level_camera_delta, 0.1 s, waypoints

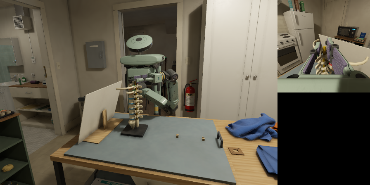R -14 154 928, -90 0 -44, -44 -2 90, 18. Base. Camera 1355, -1 24 97, 100 4 0

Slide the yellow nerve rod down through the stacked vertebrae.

R520500510500501501505 B500500500
